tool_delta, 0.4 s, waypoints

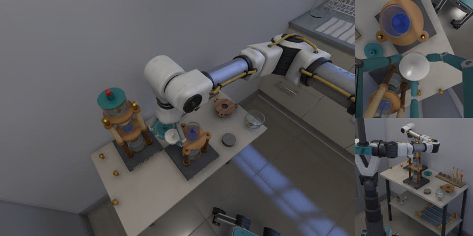R -41 560 296, 0 100 0, -41 0 -91, 53, tips 0 -31 199, 29 17 199, -28 17 199. Base. Camera 835, -3 83 56, 100 4 0

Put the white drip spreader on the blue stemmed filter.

R550434464500501500485t500513497i483489495m517490495 B500500500
